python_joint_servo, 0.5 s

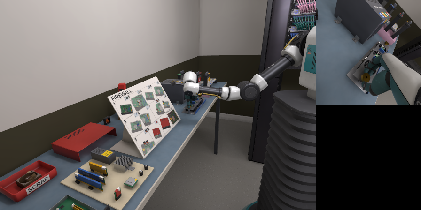R joints 44 -5 57 -42 -103 90, 568 -290 55, 1 -1 -100, -9 -100 1, 22, tips 14 27 124, 24 64 125, 6 64 125, -10 42 56, -22 42 51. Torso joints 395. Base. Camera 563 854 479, 17 -92 -34, -99 -16 -6
arm.servo_j([0.769, -0.093, 0.995, -0.736, -1.795, 1.579])
arm.gripper.move(0.022)
arm.move_thumb(0.014, 0.027, 0.124)
arm.move_index(0.024, 0.064, 0.125)
arm.move_middle(0.006, 0.064, 0.125)
arm.move_ring(-0.010, 0.042, 0.056)
arm.move_little(-0.022, 0.042, 0.051)
torso.move(0.395)
base.move(0.000, 0.000, 0.000)

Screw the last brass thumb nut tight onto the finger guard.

arm.servo_j([0.543, -0.043, 1.429, -0.524, -1.520, 0.803])
arm.gripper.move(0.034)
arm.move_thumb(0.016, 0.022, 0.124)
arm.move_index(0.024, 0.072, 0.125)
arm.move_middle(0.006, 0.072, 0.126)
arm.move_ring(-0.010, 0.040, 0.062)
arm.move_little(-0.021, 0.039, 0.058)
